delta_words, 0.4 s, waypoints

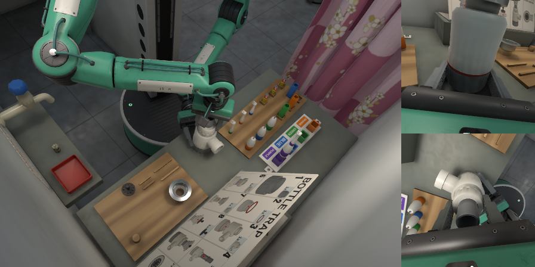R 110 757 471, -1 100 -1, -98 -1 20, 53. L 107 875 474, 31 9 -95, -95 -1 -31, 71. Base. Camera 1696, 10 86 50, 99 -11 0

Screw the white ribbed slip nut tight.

R down 1 tipnear 1 cw 48 close 5 L right 0 tipaway 1 close 7 B500500500
